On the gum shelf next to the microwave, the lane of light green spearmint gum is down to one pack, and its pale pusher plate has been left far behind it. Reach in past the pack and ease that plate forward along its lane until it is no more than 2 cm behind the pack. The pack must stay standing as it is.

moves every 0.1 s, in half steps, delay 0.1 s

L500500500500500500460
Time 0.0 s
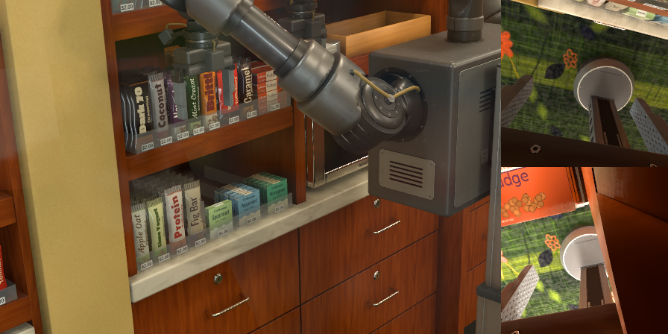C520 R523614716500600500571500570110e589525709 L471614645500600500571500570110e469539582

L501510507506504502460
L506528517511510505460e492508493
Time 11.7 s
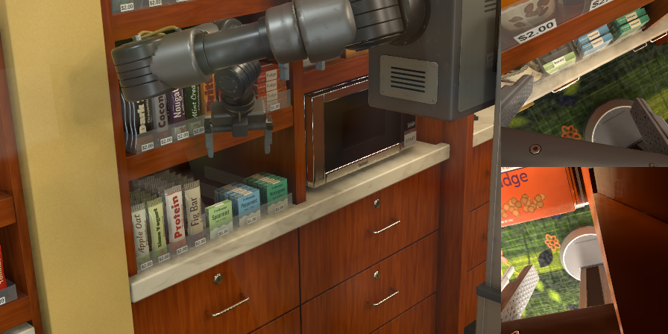C520 R523614716500600500571500570110e573504722 L485646676496590544600500508110e450580598

hold
hold
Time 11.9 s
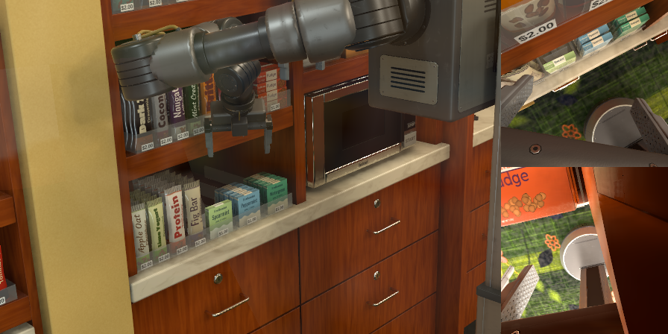C520 R523614716500600500571500570110e573504722 L485646676496590544600500508110e450580598

hold
hold
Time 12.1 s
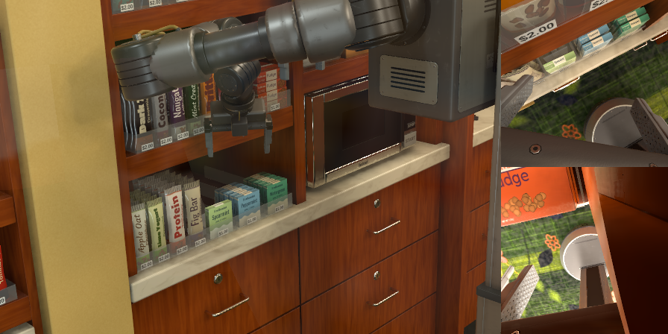C520 R523614716500600500571500570110e573504722 L485646676496590544600500508110e450580598

hold
hold
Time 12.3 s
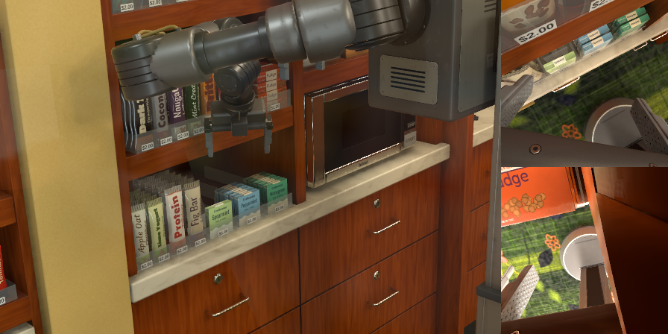C520 R523614716500600500571500570110e573504722 L485646676496590544600500509110e450580598

hold
hold
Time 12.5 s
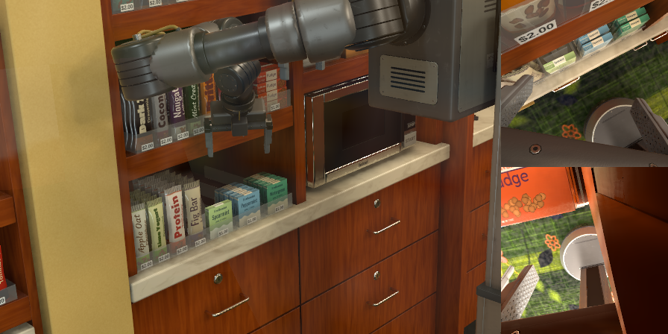C520 R523614716500600500571500570110e573504722 L485646676496590544600500509110e450580598

done
